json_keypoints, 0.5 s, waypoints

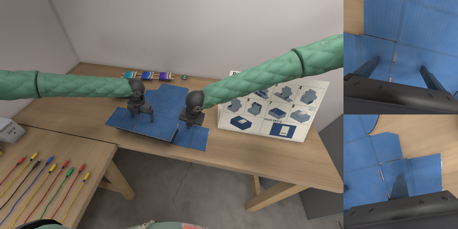R 611 -69 34, 13 6 -99, -26 -96 -9, 0. L 677 189 15, 0 0 -100, -27 -96 0, 110. Base. Head 2 48. Camera 138 3 656, 66 2 -75, 3 -100 0
{"right": {"points": [594.9, -75.6, 152.5, 613.2, -59.0, 34.6, 607.9, -78.2, 32.8]}, "left": {"points": [676.8, 189.1, 134.7, 659.7, 126.3, 14.7, 694.9, 251.4, 14.6]}, "base": [0.0, 0.0, 0.000], "head": [0.034, 0.837]}

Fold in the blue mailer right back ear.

{"right": {"points": [676.7, -120.0, 133.6, 679.4, -110.3, 13.6, 673.9, -129.5, 13.6]}, "left": {"points": [675.8, 188.9, 118.4, 658.1, 126.1, -1.5, 694.2, 251.1, -1.7]}, "base": [0.1, -0.1, 0.000], "head": [0.036, 0.836]}
